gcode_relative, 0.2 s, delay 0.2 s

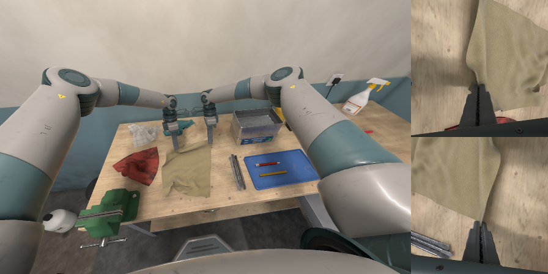R 647 -111 958, -29 1 -96, 96 1 -29, 2. L 631 88 958, -29 0 -96, -92 -26 28, 2. Base. Head -8 48. Camera 136 -11 1579, 66 -9 -75, -14 -99 0

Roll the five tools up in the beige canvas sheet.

T1 G91 G1 X13.2 Y-0.3 Z-9.8 A-0.1 B-0.8 C-0.1 S0.0
T2 G91 G1 X13.3 Y0.4 Z-9.2 A-0.3 B-0.7 C-0.1 S1.0
